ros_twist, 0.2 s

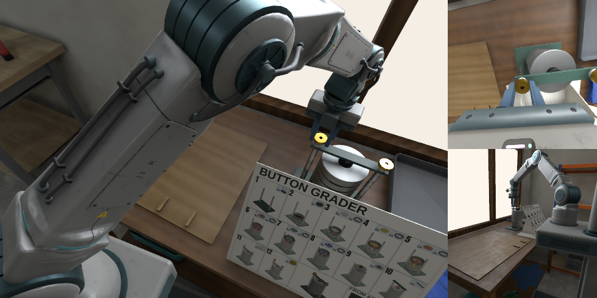R 559 -348 251, 0 0 -100, -17 -98 0, 29. Base. Camera 59 -265 753, 59 21 -78, 35 -94 2

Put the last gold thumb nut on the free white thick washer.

twist: {linear: {x: 0.001, y: 0.004, z: 0.000}, angular: {x: 0.01, y: -0.01, z: -2.10}}
gripper: {position: 0.000}
cmd_vel: {linear: {x: 0.000, y: 0.000}, angular: {z: 0.00}}
